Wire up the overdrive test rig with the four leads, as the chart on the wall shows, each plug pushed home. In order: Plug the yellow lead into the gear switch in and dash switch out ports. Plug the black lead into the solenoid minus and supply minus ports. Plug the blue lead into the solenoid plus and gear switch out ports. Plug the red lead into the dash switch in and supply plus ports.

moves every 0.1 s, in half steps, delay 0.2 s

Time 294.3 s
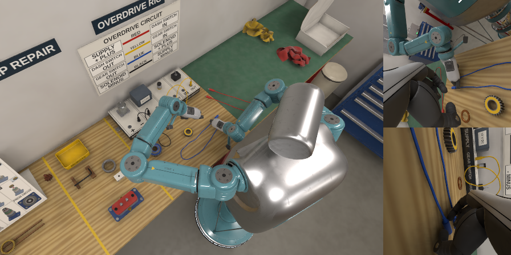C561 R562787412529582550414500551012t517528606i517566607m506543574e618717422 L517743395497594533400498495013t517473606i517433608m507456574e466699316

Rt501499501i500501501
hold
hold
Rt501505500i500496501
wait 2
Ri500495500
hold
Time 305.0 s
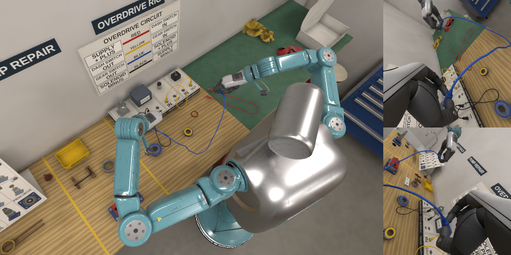C561 R547704406470594512406472481002t518534606i519558608m507545563e651675431 L475701358480596518439502421002t518466607i519442608m507455563e472686269

B500498513
B500495528
B500493542
B501491553
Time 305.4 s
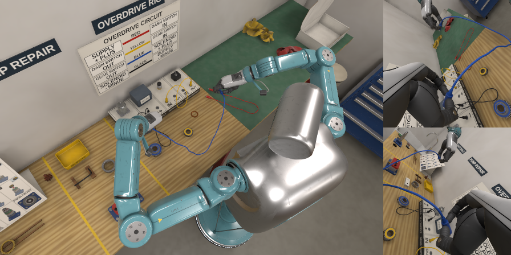C561 R545704405469595511406472479002t518534606i519558608m507545563e647675434 L474701355480596518441502420002t518466607i519442608m507455563e474686264

B501490561
Rt501503499 B501489568
B501488572
B501488572
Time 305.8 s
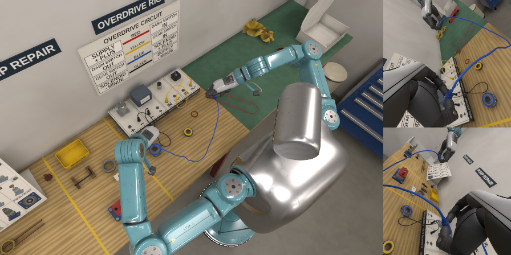C561 R535704398468595507410472466002t518534606i519558608m507545563e634675441 L473701339477596515453502412002t518466607i519442608m507455563e485686250

B501488569
B501489564
B500491555
B500493544
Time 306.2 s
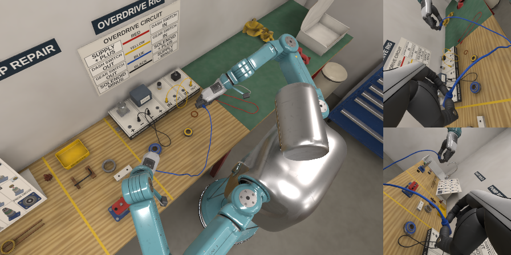C561 R523704383467595499421472445002t518534606i519558608m507545563e605675449 L476701311474596509475502403002t518466607i519442608m507455563e512686226

B500495532
B500497518
hold
hold
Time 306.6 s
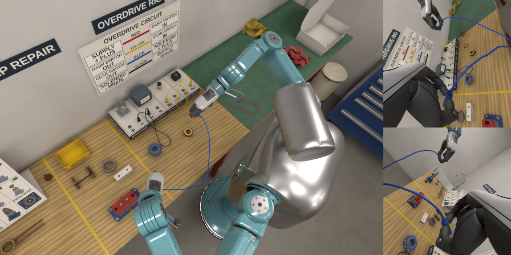C561 R518704375468595495429472436002t518534606i519558608m507545563e594675450 L481701297473596506488502401002t518466607i519442608m507455563e524686218

hold
hold
hold
hold
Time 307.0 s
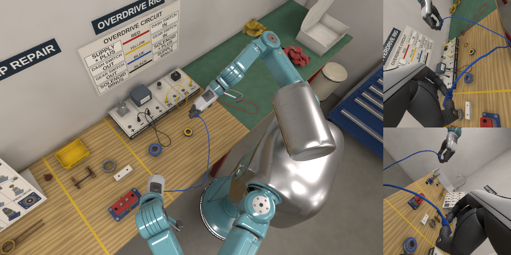C561 R518704375468594495429472435002t518534606i519558608m507545563e594675450 L481701297473596505488502401002t518466607i519442608m507455563e524686218

hold
hold
hold
R500502504498502501500t500505498i501494497 L499502506501496497500t501494497i501505497
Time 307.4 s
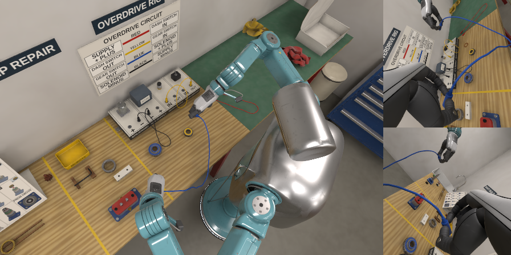C561 R518704375468594495429472435002t518534606i519558608m507545563e594675450 L481701297473596505488502401002t518466607i519442608m507455563e524686218

R499506510494506501500t500506498 L496506512504492495500t501493497i501506497
R494512518488514503500 L490512522508486490500
R491516524482518504500t500507497i501493496 L487514532511480487500t500493496
R487520529479522504500 L485514540514474484500
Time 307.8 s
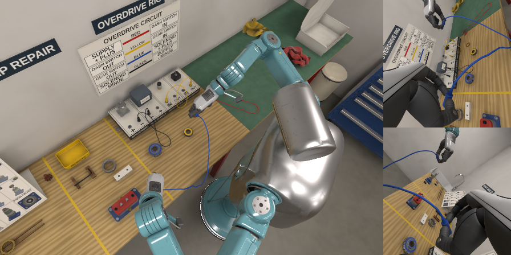C561 R517706377466594492426469440002t518534607i519558608m507545563e596677452 L480702299477597507493505400002t518466607i519442608m507455563e523686219

R483524534477526505500 L486514546515472482500
R481526535475526506500 L486514551515470482500
R479526534475526506500 L486512553516468483500
R477526535475528506500 L487510555516468483500
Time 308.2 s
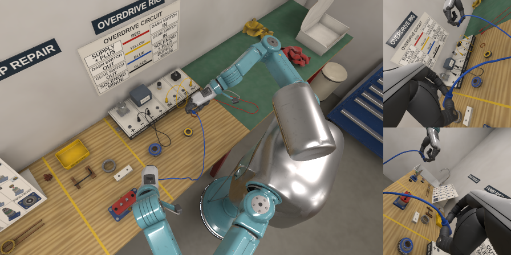C561 R514710382462591485419459457002t518534607i518558608m507545563e599683454 L478705307486598512512513402002t517466606i519442608m507455563e520687221

R478526532475528506500 L486510558516470483500
R479526534477528505500 L487512559516470483500
R479524534477528505500 L485514561516468483500
R480524533477528505500 L485516561517468485500
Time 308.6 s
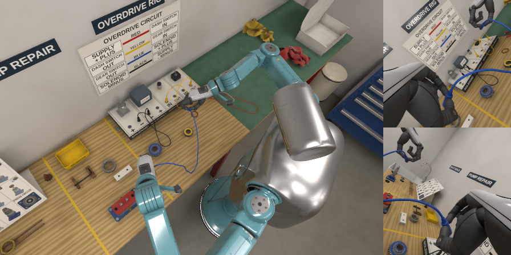C561 R509715389455586477415450482002t518534607i518558608m507545563e603694456 L475707320495598520535521409002t517466606i519442608m507455563e515688225

R484526531477528505500 L484518562517468485500
R487524532477530505500 L482520563517468485500t501492496i501508496
R488524531477530505500e511546491 L481522561518468487500t502490495i502509495
R490522530477528505500e511542491 L481526561516468488500t502489494i502510494
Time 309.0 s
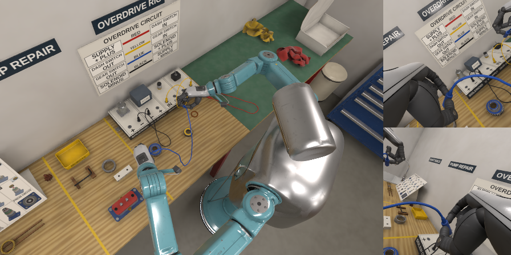C561 R505720396446579473416447512002t518534607i518558608m507545563e606708454 L472711335501595532560525424002t517466606i518442608m507455563e507691233

R493522530477528505500e509542488 L480530559516466488500t502487493i502512493
R495522531477530505500 L477534559518466487500t502486492i502513492
R497520530478530506500 L476536560519468489500t501487493i502511493
R501518528480530505500 L474538558519468489500t502486492i503513493e475528548
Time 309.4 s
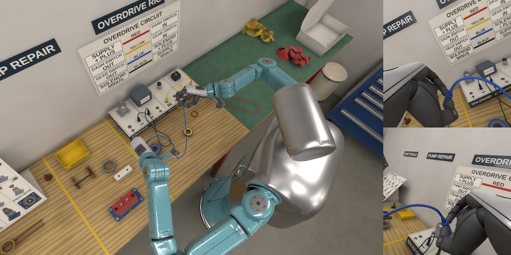C561 R503725403437573472423448538002t518534607i518558608m507545563e609717452 L467718348501590543578526444002t518466607i518442608m507455563e501695242

R502518529480530505500 L475542555520468490500t502485491i503513492
R503518528480530505500 L473546552520466490500
R506518529480530505500 L472548550520468490500
R510516527480530505500 L470550547520468490500
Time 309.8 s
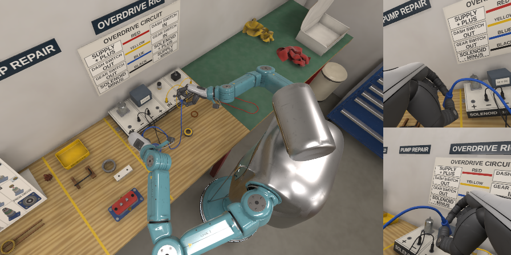C561 R503728409430567475434452558002t518534607i518558608m507545563e610724450 L463725359498585553589526463002t518466607i518442608m507455563e497700250

R510514527480530505500e504524483 L471552544520468490500
R510514527482528504500 L472554543522468489500
R510514527482528504500 L471556541523468491500
R510516524480530505500 L472558538521468492500
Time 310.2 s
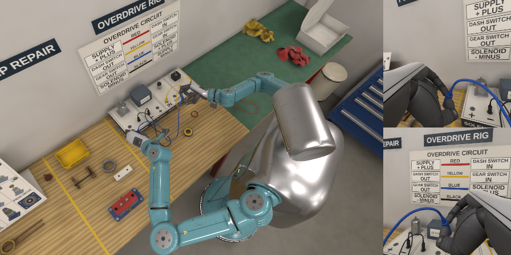C561 R504731415423561482450460577002t518534607i518558608m507545563e611730446 L456735369490577563597522488002t518466607i518442608m507455563e495710262

R510514524481530507500 L473556536521470492500e512550554
R510514524483530506500 L473554533523470491500e514546553
R508514525483530506500 L475552532523470491500e519546554
R507516526483530506500 L477550531523470491500t501487493i502512493e523544556
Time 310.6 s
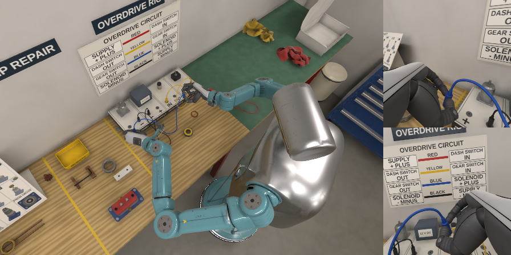C561 R506734420417555490470470591002t518534607i518558608m507545563e612736442 L450747377480567571598515513002t518466607i518442608m507455563e497722273

R506516525483528506500 L478546530523472491500t502485492i503513492
R504514521483528506500 L480542529517480494500t501485492
R501512521484526505500 L483532527508488498500
R499510514489518505500 L488522519t501489494i502510494m500500499
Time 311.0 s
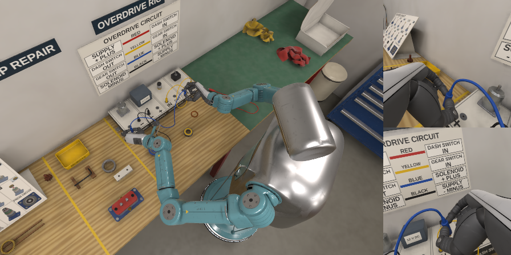C561 R508737426414551501491482598002t518534607i518558608m507545563e610741437 L445757384470557576594504534002t518466607i518442608m507455563e502731284

R499506510493512504500e491502494 L492512514t500493496i501506496
hold
hold
hold
